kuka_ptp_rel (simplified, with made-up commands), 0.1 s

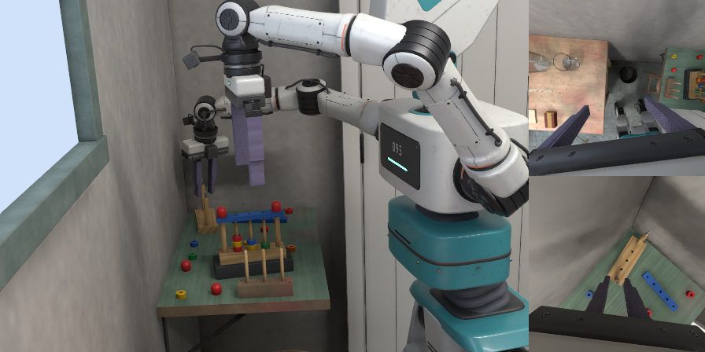R joints 111 68 -123 54 -86 77 -127, 473 -682 131, 7 -19 -98, -94 -35 0, 32. L joints 144 13 -125 65 -36 99 -141, 474 121 415, 0 0 -100, 0 -100 0, 128. Torso joints 385. Base. Camera 674 1291 750, -18 -94 -28, -98 21 -6

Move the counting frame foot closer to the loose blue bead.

R: PTP_REL {A1 -1.83, A2 -0.20, A3 0.07, A4 -0.25, A5 0.54, A6 -1.60, A7 0.15}
